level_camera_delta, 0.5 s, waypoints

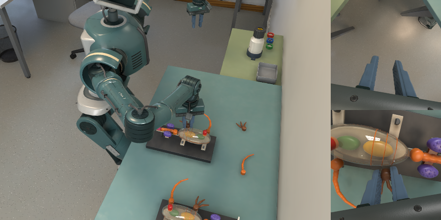R 96 932 848, 0 100 -1, -99 0 -14, 17. L 173 842 1487, 0 100 -1, -95 0 -30, 27. Base. Camera 1014, 0 71 71, 100 -1 0

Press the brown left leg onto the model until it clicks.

R498520501500500500491 L500500500 B500500500
